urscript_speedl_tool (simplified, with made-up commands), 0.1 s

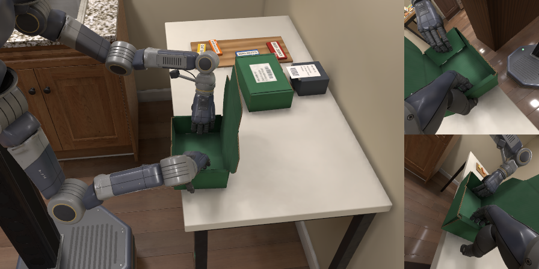R -24 924 740, 19 98 9, 12 -11 99, 65, tips 15 7 124, 21 87 126, 3 88 126, -13 88 122, -27 89 109. L -20 943 978, -10 97 23, 3 -23 97, 4, tips 16 -37 123, 21 -57 124, 4 -56 124, -12 -55 121, -27 -57 109. Base. Camera 973, 0 71 71, 100 0 0

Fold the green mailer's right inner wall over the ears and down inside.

right: speedl(in_tool([0.000, 0.000, 0.000, 0.00, 0.00, 0.00]), a=5)
right: rq_move(89)
right: set_thumb([0.000, 0.033, 0.001])
right: set_index([0.000, 0.024, -0.001])
right: set_middle([0.000, 0.000, 0.000])
right: set_ring([0.000, -0.038, 0.000])
right: set_little([0.000, -0.030, -0.003])
left: speedl(in_tool([0.000, 0.000, 0.000, 0.00, 0.00, 0.00]), a=5)
left: rq_move(255)
left: set_thumb([0.000, 0.000, 0.000])
left: set_index([0.000, 0.000, 0.000])
left: set_middle([0.000, 0.000, 0.000])
left: set_ring([0.000, 0.000, 0.000])
left: set_little([0.000, 0.000, 0.000])
set_base([0.000, 0.000, 0.00])
